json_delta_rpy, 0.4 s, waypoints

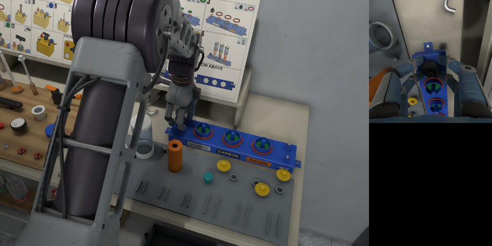R 930 51 65, 1 2 -100, 99 -10 0, 27, tips 18 -21 147, 18 21 146, -18 22 147, -18 -21 147. Camera 287 -162 748, 66 21 -72, 32 -95 2

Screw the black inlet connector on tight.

{"arm": {"position": {"x": 0.1, "y": -0.1, "z": -0.1}, "rotation": {"roll": -0.7, "pitch": -0.7, "yaw": 53.7}, "thumb": {"thumb_x": 0.0, "thumb_y": 0.2, "thumb_z": 0.0}, "index": {"index_x": 0.0, "index_y": 0.6, "index_z": 0.6}, "middle": {"middle_x": 0.0, "middle_y": 0.4, "middle_z": 0.0}, "ring": {"ring_x": 0.0, "ring_y": -0.7, "ring_z": -0.2}}}
